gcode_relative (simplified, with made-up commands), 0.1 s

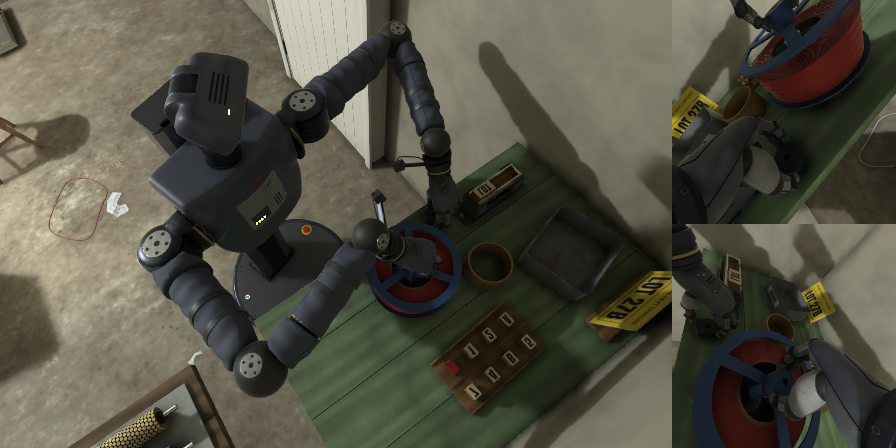R 476 121 145, 0 0 -100, 78 62 0, 33, tips 15 21 124, 24 69 125, 5 70 125, -10 43 56, -22 42 51. L 425 310 23, 0 0 -100, -82 57 0, 44, tips 15 -17 124, 24 -76 126, 6 -76 126, -10 -40 66, -21 -39 59. Base. Camera 582 -183 1046, -32 27 -91, 77 63 -9

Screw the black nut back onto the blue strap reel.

T1 G91 G1 X0.1 Y-0.2 Z-5.9 A0.0 B0.0 C0.0 S18.3
T2 G91 G1 X0.0 Y0.0 Z0.0 A0.0 B0.0 C0.0 S26.4
